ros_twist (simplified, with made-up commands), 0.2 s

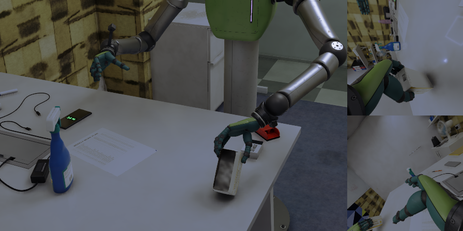R 548 -344 278, 53 83 -19, 85 -51 15, 96, tips 15 -12 123, 21 106 124, 4 106 125, -13 107 122, -28 104 102. L 734 151 110, 76 -4 -65, 5 100 0, 62, tips 15 -7 124, 21 -85 125, 4 -85 125, -12 -85 122, -27 -82 109. Camera 2075 488 984, -82 -33 -46, -35 94 -4

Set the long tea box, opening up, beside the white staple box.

right_twist: {linear: {x: 0.000, y: 0.000, z: 0.000}, angular: {x: 0.00, y: 0.00, z: 0.00}}
right_gripper: {position: 0.096}
right_thumb: {thumb_x: 0.000, thumb_y: 0.000, thumb_z: 0.000}
right_index: {index_x: 0.000, index_y: 0.000, index_z: 0.000}
right_middle: {middle_x: 0.000, middle_y: 0.000, middle_z: 0.000}
right_ring: {ring_x: 0.000, ring_y: 0.000, ring_z: 0.000}
right_little: {little_x: 0.000, little_y: 0.000, little_z: 0.000}
left_twist: {linear: {x: -0.116, y: 0.009, z: -0.089}, angular: {x: 0.00, y: 0.09, z: -0.04}}
left_gripper: {position: 0.048}
left_thumb: {thumb_x: 0.000, thumb_y: 0.000, thumb_z: 0.000}
left_index: {index_x: 0.000, index_y: 0.000, index_z: 0.000}
left_middle: {middle_x: 0.000, middle_y: 0.000, middle_z: 0.000}
left_ring: {ring_x: 0.000, ring_y: 0.000, ring_z: 0.000}
left_little: {little_x: 0.000, little_y: 0.000, little_z: 0.000}
